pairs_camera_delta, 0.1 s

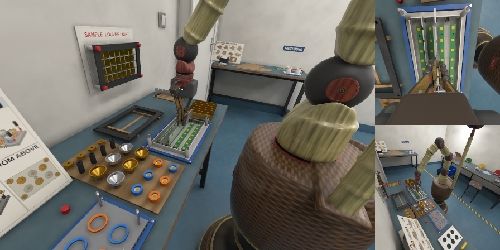R -22 -16 703, -6 84 54, 93 24 -27, 2. Base. Camera 412, 7 -86 -50

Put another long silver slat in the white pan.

position x=-1 y=+5 z=+4 grip=-2 | base forward=+0 left=+0 turn_left=+0.0
